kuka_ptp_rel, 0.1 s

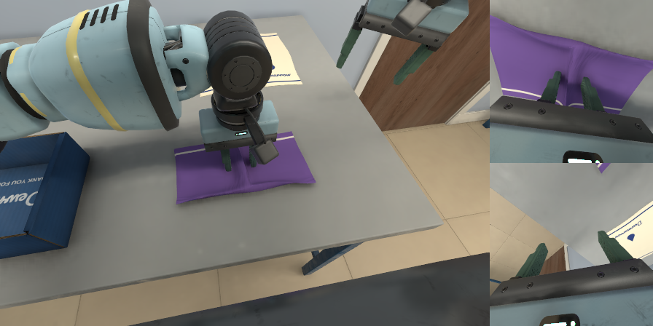R joints 137 55 -83 105 -87 97 -99, 542 -291 131, 18 0 -98, 50 86 9, 91. L joints 126 7 -89 95 91 -91 88, 464 -45 14, 0 -1 -100, -1 100 -1, 37. Torso joints 256. Base. Head -10 56. Camera 228 -12 364, 55 -10 -83, -17 -98 0

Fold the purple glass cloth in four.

L: PTP_REL {A1 -0.14, A2 0.05, A3 0.15, A4 -0.26, A5 0.29, A6 -0.02, A7 -0.30}
L: GRIP(30.8)
